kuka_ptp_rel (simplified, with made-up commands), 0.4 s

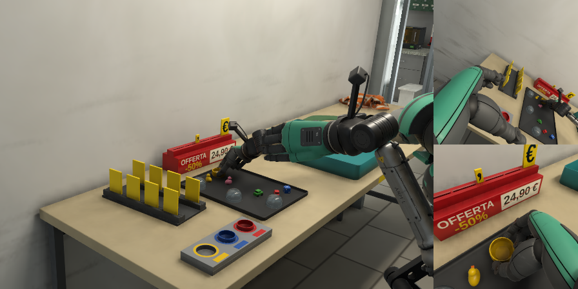R joints 58 64 -56 90 23 -80 138, 606 -505 878, 60 -8 -80, -13 -99 0, 28, tips 15 16 124, 15 75 125, 6 43 72, -9 40 64, -21 40 58. L joints 60 36 -13 110 83 -77 65, 512 88 1190, -13 -89 -43, -99 11 5, 96, tips 15 12 123, 21 -106 124, 4 -106 125, -13 -107 122, -28 -104 102. Torso joints 222. Base. Camera 748 994 1480, -8 -94 -32, -100 7 5

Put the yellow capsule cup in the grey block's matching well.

R: PTP_REL {A1 2.20, A2 2.19, A3 1.45, A4 3.14, A5 2.67, A6 -1.18, A7 -3.98}
R: GRIP(12.2)
R: SET_index({index_x 0.1, index_y -1.0, index_z 0.1})
R: SET_middle({middle_x 0.0, middle_y 0.1, middle_z -2.5})
R: SET_ring({ring_x -0.4, ring_y 0.5, ring_z -2.6})
R: SET_little({little_x -0.4, little_y -0.1, little_z -1.5})
L: PTP_REL {A1 0.03, A2 0.03, A3 0.04, A4 0.05, A5 0.03, A6 -0.03, A7 0.05}
